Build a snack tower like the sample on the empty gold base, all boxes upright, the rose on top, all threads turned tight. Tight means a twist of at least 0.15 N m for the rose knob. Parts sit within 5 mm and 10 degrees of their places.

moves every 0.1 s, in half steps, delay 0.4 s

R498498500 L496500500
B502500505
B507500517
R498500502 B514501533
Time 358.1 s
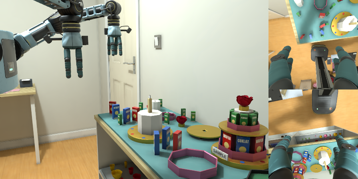C510 R447519453500600500475500597112t519434631i519566631m481566631r481434631e413456384 L475505554500600500525500403112t519566631i519434631m481434631r481566631e401464570

B520501549
L503502506 B525502561
B529502569
B531502572
B530502571
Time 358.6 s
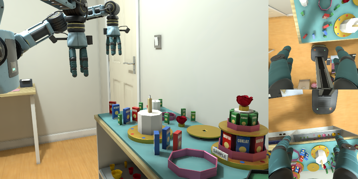C510 R451518459500600500469500595112t519434631i519566631m481566631r481434631e420456388 L473505562500600500531500405112t519566631i519434631m481434631r481566631e399465573

B527502565
B522502555
B516501541
B510501525
hold
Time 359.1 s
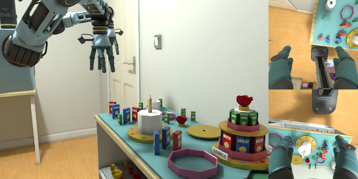C510 R467519492499600500446500584112t519434631i519566631m481566631r481434631e453456413 L463505597500600500554500416112t519566631i519434631m481434631r481566631e389465588

hold
hold
hold
hold
hold
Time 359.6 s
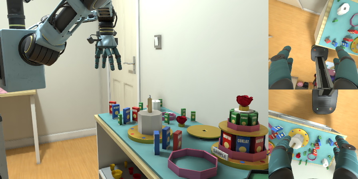C510 R470519506500600500438500578112t519434631i519566631m481566631r481434631e467456430 L455505610500600500562500422112t519566631i519434631m481434631r481566631e381464595

hold
hold
hold
R501498496500502500500
R513494488500506498500
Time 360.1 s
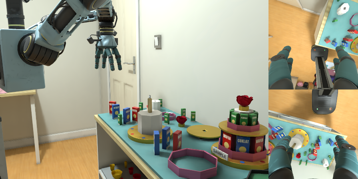C510 R470519506500600500438500578112t519434631i519566631m481566631r481434631e467456430 L455505610500600500562500422112t519566631i519434631m481434631r481566631e381465595

R531486472501514494500e489504475
R550478452501524490500e481508456
R566470427503536488500e472514439
R575468408503544488500e469526425
R577470392505550489500e465540416
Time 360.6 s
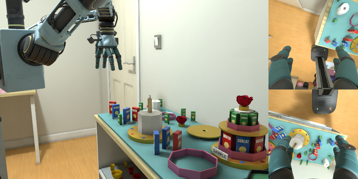C510 R472518505500600500440500580112t519434631i519566631m481566631r481434631e467457428 L455505610500600500562500422112t519566631i519434631m481434631r481566631e381465595

R574476382505554493500e467556413
R566488379508554497500e472572417
R552502385506550501500e479584426
R540518400507544505500e491594443
R529530422505538509500e503600459
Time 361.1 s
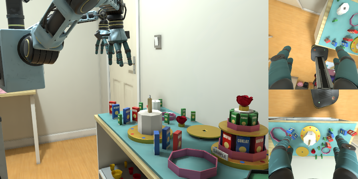C510 R488512487507600502466500594112t519434631i519566631m481566631r481434631e461463413 L455505610500600500562500422112t519566631i519434631m481434631r481566631e381465595

R520538447503530512500e515598478
R512540470499520510500e528590497
R509536489495512509500e538580512
R504530503493506507500e545568525
R502522514490502503500e546558531
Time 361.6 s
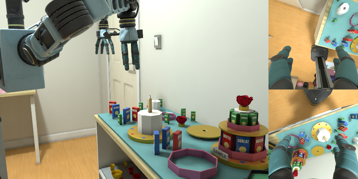C510 R496515469505600506493494600112t519434631i519566631m481566631r481434631e459479402 L455505609500600500562500422112t519566631i519434631m481434631r481566631e381465595

R500516518490500501500e542546533
R500510518492498499500e534534530
R500504514e525520523 Le502498498
Re514512514
hold
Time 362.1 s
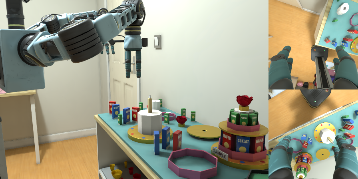C510 R499521468500600503501497600112t519434631i519566631m481566631r481434631e465494403 L456505610500600500562500422112t519566631i519434631m481434631r481566631e381465595

R496498500498500500500
hold
hold
hold
R500490496t500507500i500493500m500493500r500507500
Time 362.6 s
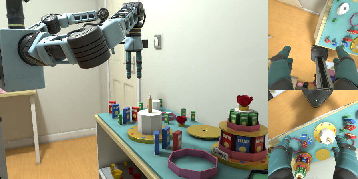C510 R499522470500600500500500600112t519434631i519566631m481566631r481434631e469498407 L455505610500600500562500422112t519566631i519434631m481434631r481566631e381464595

R503486492t500512500i500488500m500488500r500512500
R511506478t500511500i500489500m500489500r500511500
R522538467t500511500i500489500m500489500r500511500
R529576456t500511500i500489500m500489500r500511500e457470459
R532600452t500511500i500489500m500489500r500511500e451468460
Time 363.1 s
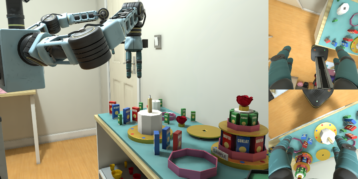C510 R499521470500600500500500600103t519441632i519560632m481560632r481440632e469498407 L455505610500600500562500422112t519566631i519434631m481434631r481566631e381464595

R532614450t500511500i500490500m500490500r500511500e455474465
R532620450t500511500i500490500m500490500r500510500
R532622450t500504500i500489500m500489500r500511500
R532622452t500505500i500496500m500496500r500504500
R527612456i500496499m500496499r500504499
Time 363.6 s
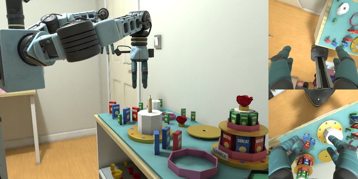C510 R504533463499600500500500600072t519456631i519545632m481545632r481455632e464494402 L455505610500600500562500422112t519566631i519434631m481434631r481566631e381464595

R522596465t500503499i500496499m500496499r500504499
R515574474t500509499i500486498m500486498r500514498
R508554485t500504500i500495500m500495500r500505500
R503532492t500499500i500502500m500502500r500498500
hold
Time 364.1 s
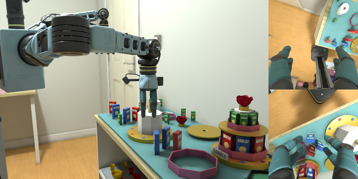C510 R511557454499600500500500600053t519466631i519535631m481535631r481465631e459491399 L456505610500600500562500422112t519566631i519434631m481434631r481566631e381464595

R498504498502500498500
hold
hold
hold
hold
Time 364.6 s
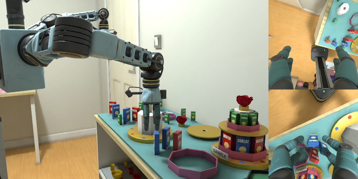C510 R513566451500600500500500600048t519468631i519532631m481532631r481468631e460492399 L455505610500600500562500422112t519566631i519434631m481434631r481566631e381464595

hold
hold
R496496500
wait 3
R498512502
R499528504498502498500
R499540504
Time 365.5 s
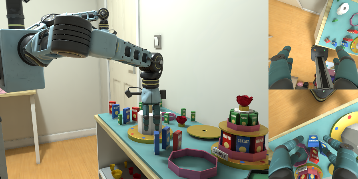C510 R513566451500600501500499600049t519467631i519533631m481533631r481467631e460492399 L455505610500600500562500422112t519566631i519434631m481434631r481566631e381464595

R498540502
R498534500t500504500i500494500m500494500r500506500
R496524500i500496500m500496500r500504500
R496514500t500501500i500498500m500498500r500502500
Rt500505499i500493499m500493499r500507499
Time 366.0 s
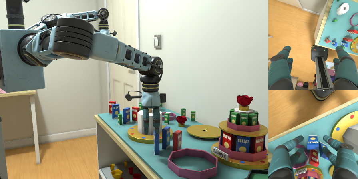C510 R513571451500600500501500600049t519467631i519533631m481533631r481467631e461493400 L455505610500600500562500422112t519566631i519434631m481434631r481566631e381464595

Rt500505500i500495500m500495500r500504500
Rr500504500
Rt500504501i500497501m500501501r500499501
Rt500501500i500497500m500496500r500504500
Rt500504499i500491498m500490498r500510498
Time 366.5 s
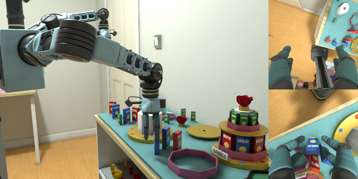C510 R513575451501600500501500600038t519472630i519527630m481527630r481473630e462494400 L455505610500600500562500422112t519566631i519434631m481434631r481566631e381464595

Rt500507497i500487496m500485496r500515496
hold
Rt500503499i500495498m500487496r500513496
R498490500t500495502i500509503m500498500r500502500
R496480500500496500500r500503501
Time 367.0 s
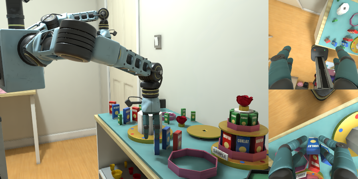C510 R513575451501600500501500600025t519478630i519520630m481525631r481475631e462494400 L455505610500600500562500422112t519566631i519434631m481434631r481566631e381464595

R493468511500478500500t500496502m500497500
R491462523500458500500m500496500r500505500
R487462540500434500500m500495500
R484466550500420500500r500506498
R481470559500412500500m500494499
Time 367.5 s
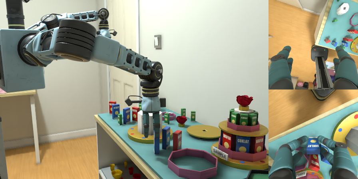C510 R513573451501600500500500600026t519478630i519520630m481525631r481474632e462494400 L456505610500600500562500422112t519566631i519434631m481434631r481566631e381464595

R479472561500410500500m500493499r500507498
R479476563500410500500
R479478561500410500500m500492498
R483484557500418500500r500507498
R484490550500430500500m500491497r500508498
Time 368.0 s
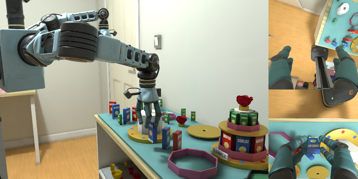C510 R511567460501600500454500589029t519477631i519522631m481526632r481475632e463495401 L455505610500600500562500422112t519566631i519434631m481434631r481566631e381464595

R487498540500446500500
R488504530500462500500m500491497r500509498
R492506517500476500500m500490497
Rr500510497
hold
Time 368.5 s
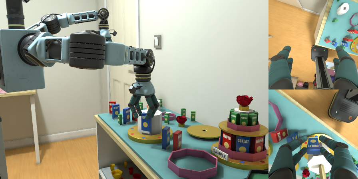C510 R507563471500600500413500549029t519477631i519522631m481525632r481475632e468500405 L456505610500600500562500422112t519566631i519434631m481434631r481566631e381464595

Rm500489497r500511497
hold
hold
R499510504506500497500m500488497r500512497
R499522508511500495500
R502528514511500495500
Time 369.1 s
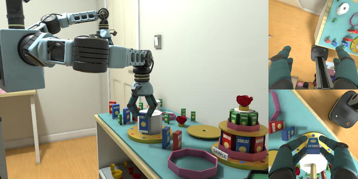C510 R507564474500600500407500537029t519477631i519522631m481525631r481475631e470503407 L455505610500600500562500422112t519566631i519434631m481434631r481566631e381464595

R504526516509502495500m500487497r500513497
R504520516
R504514514r500514496
R501508512m500486496
R501504508t500494500i500507500m500492497r500508497
R499502504t500490500i500511500m500498498r500502498
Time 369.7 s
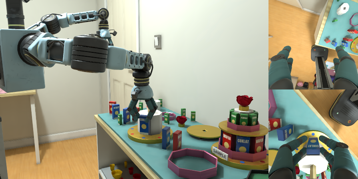C510 R507569476502600506407500537029t519477631i519522631m481524631r481475631e469503407 L455505610500600500562500422112t519566631i519434631m481434631r481566631e381464595

Rt500491500m500499498r500501498
Rm500501498r500500498
Rm500502499r500499499
Rm500503500r500497500
Rm500503500r500496500
